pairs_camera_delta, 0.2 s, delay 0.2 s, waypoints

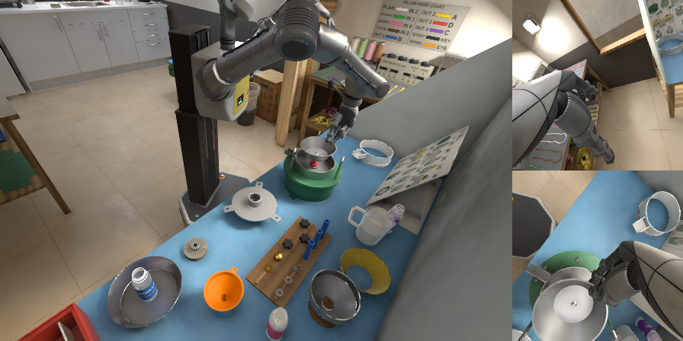R 281 -118 925, -51 86 8, 45 18 87, 0, tips 17 42 133, 25 56 135, 5 54 135, -11 47 60. L 358 -775 1360, -7 76 65, -95 -24 18, 104, tips 9 10 133, 25 -112 135, 7 -113 135, -11 -113 131. Base. Camera 1464, 7 -76 -65

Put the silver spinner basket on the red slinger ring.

R: position x=-2 y=+21 z=+18 rotation rx=-0.1 ry=-0.1 rz=+0.1 thumb thumb_x=-7 thumb_y=+20 thumb_z=-8 index index_x=-2 index_y=-9 index_z=-4 middle middle_x=+0 middle_y=-9 middle_z=-5 ring ring_x=+0 ring_y=+0 ring_z=+0 | L: position x=+0 y=+0 z=+0 | base forward=+0 left=+1 turn_left=+0.1
